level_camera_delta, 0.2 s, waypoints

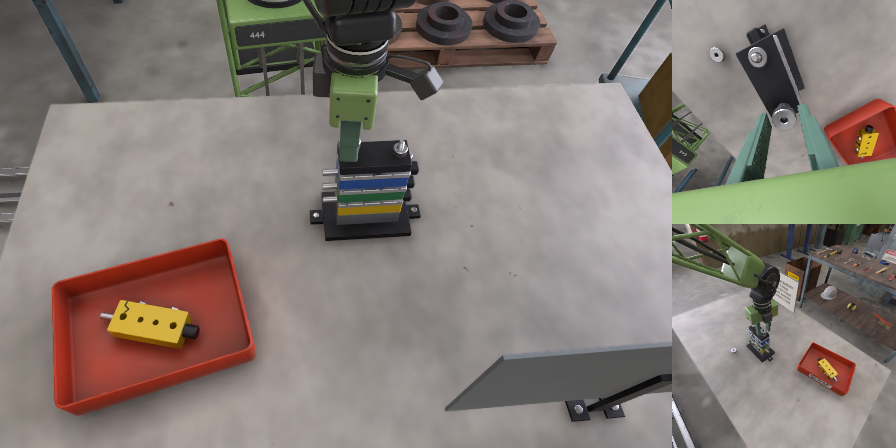R 31 467 415, 0 100 0, -6 0 -100, 36. Base. Camera 638, 3 85 53, 100 -3 0

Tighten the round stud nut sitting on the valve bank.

R500500500500459500500 B500500500
